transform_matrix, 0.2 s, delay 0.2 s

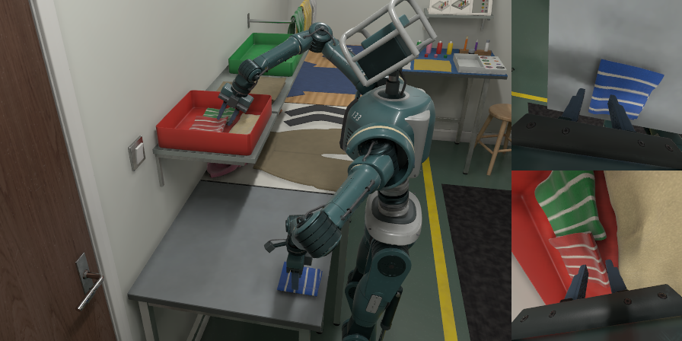R 587 -123 398, 47 1 -88, -88 -1 -47, 33. L 252 275 60, 0 1 -100, 1 -100 -1, 43. Base. Camera 87 1351 1095, 22 -83 -51, -97 -24 -3
right matrix: 0.008 -0.883 0.469 0.587 -1.000 -0.006 0.006 -0.123 -0.002 -0.469 -0.883 0.398; gripper: 0.033
left matrix: 1.000 0.008 0.000 0.252 0.008 -1.000 0.010 0.275 0.000 -0.010 -1.000 0.060; gripper: 0.043
base: 0.000 0.000 0.000

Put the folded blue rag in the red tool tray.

right matrix: 0.008 -0.887 0.462 0.572 -1.000 -0.008 0.003 -0.127 0.001 -0.462 -0.887 0.430; gripper: 0.036
